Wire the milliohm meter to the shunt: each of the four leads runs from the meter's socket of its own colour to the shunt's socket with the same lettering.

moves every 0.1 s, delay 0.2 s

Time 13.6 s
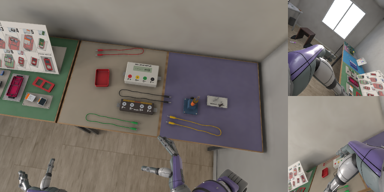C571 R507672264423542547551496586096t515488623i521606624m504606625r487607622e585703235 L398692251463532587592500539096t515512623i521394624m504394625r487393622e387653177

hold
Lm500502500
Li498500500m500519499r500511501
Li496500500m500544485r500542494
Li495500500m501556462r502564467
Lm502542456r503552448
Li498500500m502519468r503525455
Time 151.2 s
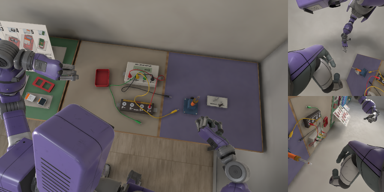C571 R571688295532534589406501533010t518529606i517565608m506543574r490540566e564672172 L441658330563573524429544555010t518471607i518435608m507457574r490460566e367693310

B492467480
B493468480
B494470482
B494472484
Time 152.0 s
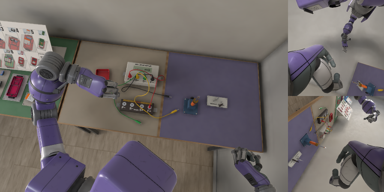C571 R601688266541534585410501543010t518529606i517565608m506543574r490540566e580672146 L476658315566573517435544562010t518471607i518435608m507457574r490460566e399693303

B498491495
B499495497
hold
hold
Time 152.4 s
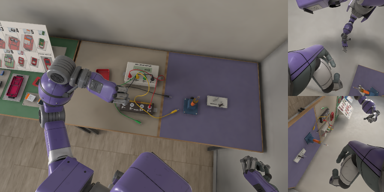C571 R607688260543534584411501545010t518529606i517565608m506543574r490540566e583672141 L482658312566573516436543564010t518471607i518435608m507457574r490460566e404693302

R496498508499499501500 L501503503498498501500
R493496515497498502500 L504506504496496503500
R488493526495496504500 L508510507493494505500
R483491536494495505500 L510514510490492507500
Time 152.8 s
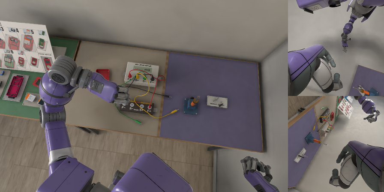C571 R606688260543534584411501545010t518529606i517565608m506543574r490540566e583672142 L483658312566574516436544563010t518471607i518435608m507457574r490460566e404693302

R479492543494494506500 L511517512489491508500
R478493545493493506500 L512517512489490508500
R477496546492493506500 L512518511489489508500
R477499548492493507500 L513519511488488509500
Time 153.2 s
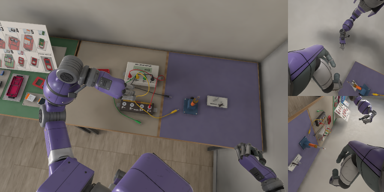C571 R599685275534544583408498539010t518529606i517565608m506543574r490540566e593668155 L486664316557582512425545549010t518471607i518435608m507457574r490460566e404692302

R477503547493494507500 L512520511488488508500
R477506547493494506500e510491555 L512520510488488508500
R477508547493493506500 L512520509489488508500
R479510545493493506500 L512519508490488508500
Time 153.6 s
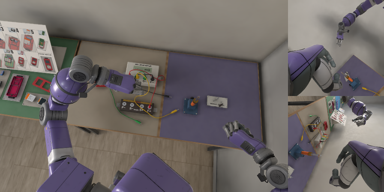C571 R589685294521556580405493529010t518529606i517565608m506543574r490540566e600665178 L491672320544589505413541528010t518471607i518435608m507457574r490460566e405692303

R478514546493493506500 L512520507489488508500
R479517544493494506500 L512521507489488507500
R481518540494495506500 L511522506490487507500
R482517537494495505500e486505545 L511523506491486508500
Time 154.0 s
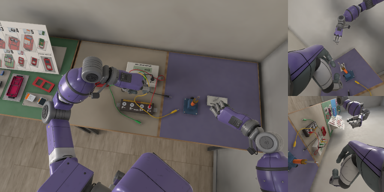C571 R577691317505568574403486519010t518529606i517565608m506543574r490540566e600664209 L497682324532595495405532502010t518471607i518435608m507457574r490460566e409692305

R487513527496496503500 L511522505491487507500
R491509519498498502500 L512522504491486507500
R496506509499499501500 L512523504491485507500
L511522503492486507500
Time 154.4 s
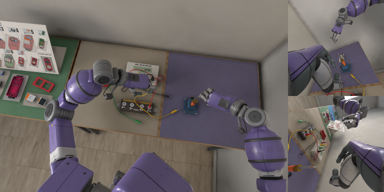C571 R570697329496573568403481514010t518529606i517565608m506543574r490540566e595666223 L500691326524596488404521482010t518471607i518435608m507457574r490460566e411693305

L511523502492485507500
L511523503493485507500
L511524502493485506500
L511524502494484506500
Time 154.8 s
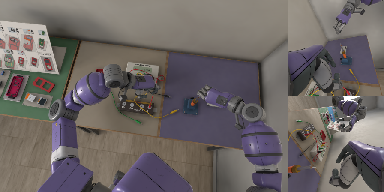C571 R569699332495574567403480513010t518529606i517565608m506543574r490540566e594667226 L505701327517596479409507459010t518471607i518435608m507457574r490460566e415695306

L511524501494483506500
L511523501495484506500
L510523500495483505500
L510523499496483505500
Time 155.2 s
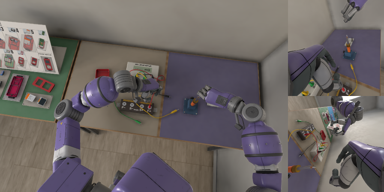C571 R569699332495574568403481514010t518529606i517565608m506543574r490540566e594667226 L510711328514595473421494439010t518471607i518435608m507457574r490460566e420698306

L511522499497483505500
L511521499498483504500e512505498
L511521498498482503500
L510520498499482503500
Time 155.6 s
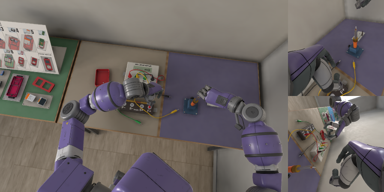C571 R569699332495574568403481514010t518529606i517565608m506543574r490540566e594667226 L514721328514595470440484422010t518471607i518435608m507457574r490460566e425701306

L510521498499482503500
L510518498500481502500
L510517497501481501500
L510516496502482501500
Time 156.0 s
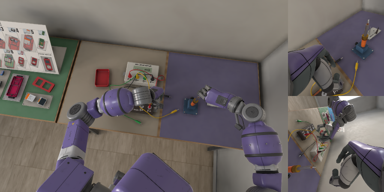C571 R569699332495574568403481514010t518529606i517565608m506543574r490540566e594666226 L519731327518595473466480408010t518471607i518435608m507457574r490460566e433706304

L511515496503482500500
L511512496504482499500
L510510495504483499500
L510510495505482498500
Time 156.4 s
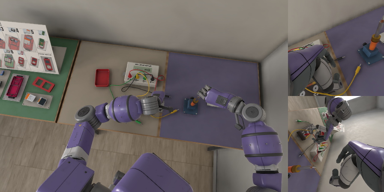C571 R569699332495574568403481514010t518529606i517565608m506543574r490540566e594666226 L524737326523595480490482402010t518471607i518435608m507457574r490460566e438709302

L510508495506483497500e515508493
L510508494506484496500
L510510494507484495500
L510515493507484494500
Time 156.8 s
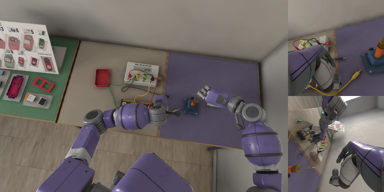C571 R569699332495574568403481514010t518529606i517565608m506543574r490540566e594666226 L529741324531595496517490402010t518471607i518435608m507457574r490460566e447715298

L509518493507486494500
L508520493507487494500
L506517495506490495500
L505512496504494496500
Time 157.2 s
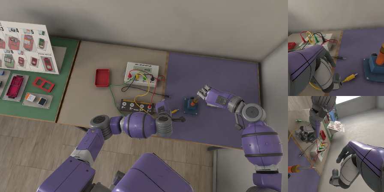C571 R569699332495574568403481514010t518529606i517565608m506543574r490540566e594666226 L533746322537592511536496407010t518471607i518435608m507457574r490460566e451719293

L502506498
hold
L500501500500500500500
hold
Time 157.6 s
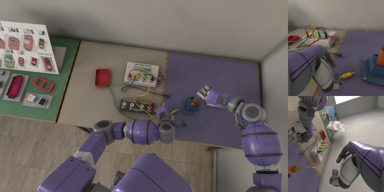C571 R569699332495574568403481514010t518529606i517565608m506543574r490540566e594666226 L535752321540589521546500411010t518471607i518435608m507457574r490460566e453723289

hold
hold
L503503502
L507508504500499500500
L512513506e511498499
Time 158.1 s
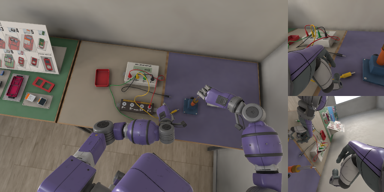C571 R569699332495574568403481514010t518529606i517565608m506543574r490540566e594666226 L535752321541589521546500411010t518471607i518435608m507457574r490460566e453723289

L515516507e513497498
L514517507e513499496
L510516505e510501496
L505515502
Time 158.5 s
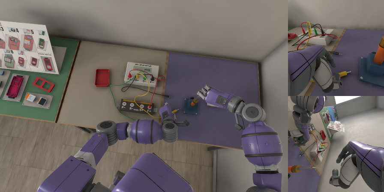C571 R569699332495574568403481514010t518529606i517565608m506543574r490540566e594666226 L540757323540589521546500411010t518471607i518435608m507457574r490460566e457723288

L502513501
L500510500
L500507500
hold
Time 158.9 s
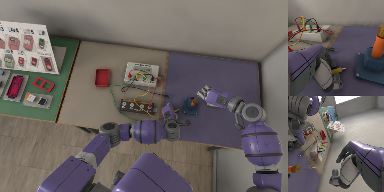C571 R569699332495574568403481514010t518529606i517565608m506543574r490540566e594666226 L542764325540589521546500411010t518471607i518435608m507457574r490460566e460723286

Lt499500500
hold
Li500500501
Lt499497501i500502501
Lt499495501i500504501
L500503500
Li501505500
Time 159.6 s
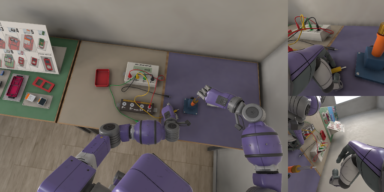C571 R569698331495573568403481514010t518529606i517565608m506543574r490540566e594666226 L542764325541589521546500411010t518471606i518435608m507457574r490460566e460724286

Li501505500
L499503500i501505500
L499502501t500498500i501505500
L499502501500499501500t499497500i500505500
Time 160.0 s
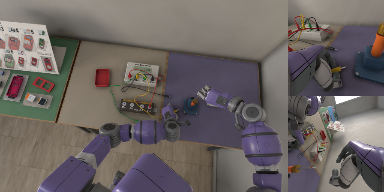C571 R569699331495573568403481514010t518529606i517565608m506543574r490540566e594666226 L543764325541589521546500411004t518468607i518441608m507457574r490460566e460724286

L499501501t500499500i500501500
L499499500t500498498i500502498m500500499
L499495500t500495497i501504497m500500497r500500497
L500485500i501506497
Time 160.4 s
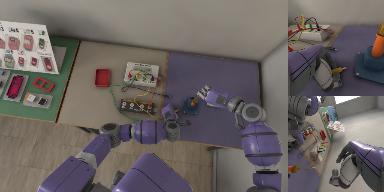C571 R569699332495574568403481514010t518529606i517565608m506543574r490540566e594666226 L542764325540589521547500412002t518467607i519443609m507457574r490460566e460724286

L500477500t500498499i500503498m500500497
L500477500t500499500i500502499m500500497r500500497e500492508
L500481500t500499499m500500497
L500489500m500500497r500500497
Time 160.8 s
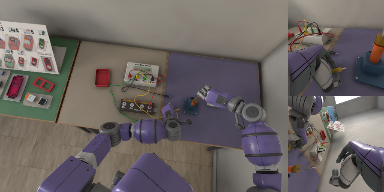C571 R569698332495573568403481514010t518529606i517565608m506543574r490540566e594666226 L542757325540589521547500412001t518466606i519444608m507457571r490460563e460723287

Lm500500497r500499498
hold
hold
hold
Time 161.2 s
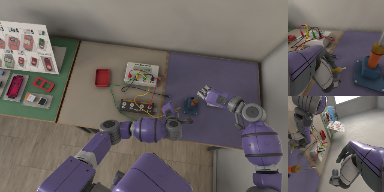C571 R569699332495574568403481514010t518529606i517565608m506543574r490540566e594666226 L542753325540589521547500412001t518466606i518443608m507456566r490459559e461721289

L499499501501502501500t500498499i501504498m500499500r500499499
L497497501502505504500t500496498i501506497m500499499
L494494501503508507500t501495497i502507496m500499498r500499498
L492493502504511509500t501493497i502508496r500499498
L491491502505513510500m500500498r500499498
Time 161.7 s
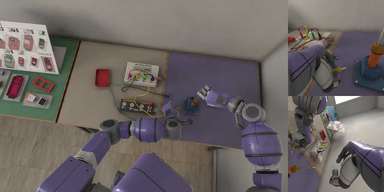C571 R569699332495574568403481514010t518529606i517565608m506543574r490540566e594666226 L541752325537590521543504410001t518466606i519444608m507456566r490458558e459720290

L491491502506514511500
L491491502506514511500i500508496
L491490502506513511500
L490490502506513511500e487487513
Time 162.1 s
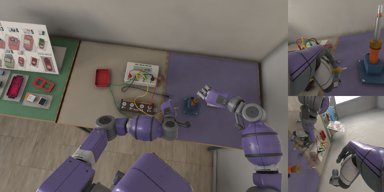C571 R569699332495573568403481514010t518529606i517565608m506543574r490540566e594666226 L537749326527594522523516404001t518466606i520444608m507456563r490457556e454716295

L490491502506514510500
L490491502506514510500
L490491501507514511500
L491491501507514510500
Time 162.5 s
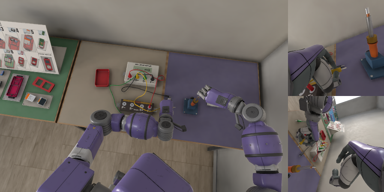C571 R569698332495573568403481513010t518529606i517565608m506543574r490540566e594666226 L533745327519595526503526403001t518466606i519445608m507456563r490457556e450712299

L490491501507514510500
L490491501507514510500
L490491502507513510500e485485510
L490491501508514510500
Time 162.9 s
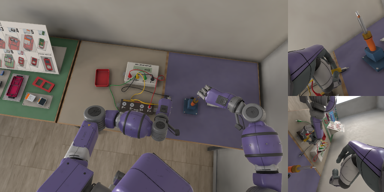C571 R569699332495573568403481514010t518529606i517565608m506543574r490540566e594666226 L529741327510594533478534409001t518466606i519445608m507456563r490457556e444708303

L490491501508514509500
L490491501508514509500
L490492501508513509500
L490491501508513509500
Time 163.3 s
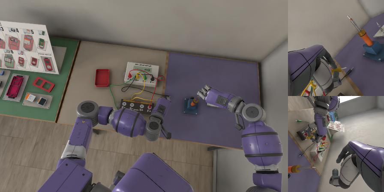C571 R569699332495574568403481514010t518529606i517565608m506543574r490540566e594666226 L523737328504590544452540422001t518466606i519445608m507456563r490457556e435701307

L490491501508514509500
L489491501509514509500e481483504
L489492501509513509500
L489492501508513508500
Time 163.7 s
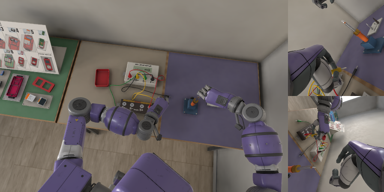C571 R569699332495573568403481513010t518529606i517565608m506543574r490540566e594666226 L519733329502584554432541439001t518466606i519445608m507456563r490457556e427695308

L489493502509514508500
L489493502509514508500
L489493501509514508500
L489494501510514508500
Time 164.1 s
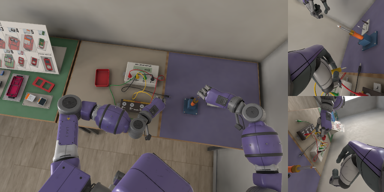C571 R569699332495573568403481513010t518529606i517565608m506543574r490540566e594666226 L515729330503577563419539457001t518466606i519445608m507456563r490457556e421691309

L489496501510514508500
L488497501509513508500e479486496
L488498502510514507500e478486495
L488498502510514507500
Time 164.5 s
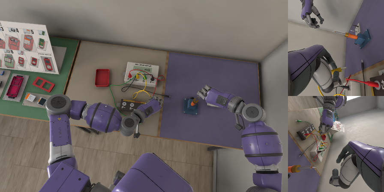C571 R569699332495573568403481513010t518529606i517565608m506543574r490540566e594666226 L510727331508568573407532480001t518466606i519445608m507456563r490457556e411686307

L488499502510514507500
L488500502510514507500
L488504502511514507500
L488512502511514506500
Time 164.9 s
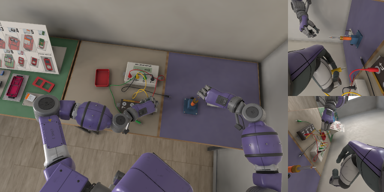C571 R569699332495574568403481514010t518529606i517565608m506543574r490540566e594667226 L506725331517558580403523504001t518466606i519445608m507456563r490457556e402681304

L488520502510513506500
L488529502510513506500
L490534502510512505500
L492533502507510504500
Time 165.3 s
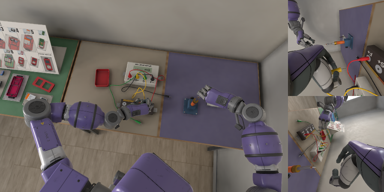C571 R569699332495573568403481514010t518529606i517565608m506543574r490540566e594667226 L501730332529547583404511527001t518466606i519445608m507456563r490457556e394680300

L494530501505507503500e500512496
L497520500503503502500
L499513500
hold
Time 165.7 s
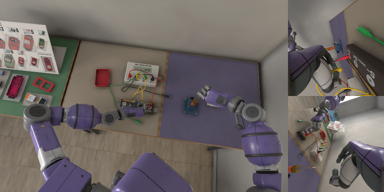C571 R569698332495573568403481514010t518529606i517565608m506543574r490540566e594666226 L497744333539539583409501542001t518466606i519445608m507456563r490457556e393687297

L500501500
hold
hold
L500500500
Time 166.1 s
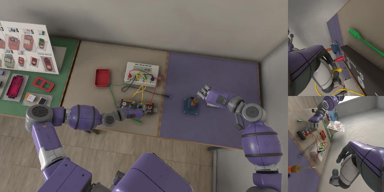C571 R569699332495574568403481514010t518529606i517565608m506543574r490540566e594666226 L497746333539539584409500542001t518466606i519445608m507456563r490457556e393688297

hold
L501501499497500500500
L502502498495500500500
L501503498496500500500
L500503499
L500503500
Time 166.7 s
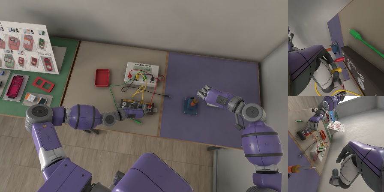C571 R569699332495574568403481514010t518529606i517565608m506543574r490540566e594666226 L498747333539542582409502542001t518466606i519445608m507456563r490457556e393688297

L500504500
L500504501
L500504501
L500504500
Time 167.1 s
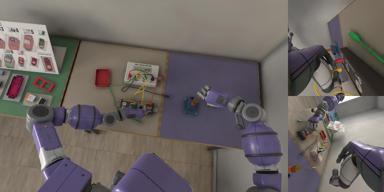C571 R569699332495574568403481514010t518529606i517565608m506543574r490540566e594666226 L498749332539543581409502542001t518466606i519445608m507456563r490457556e394689297

L500505499
hold
hold
Lt501491496i502510494m500499499
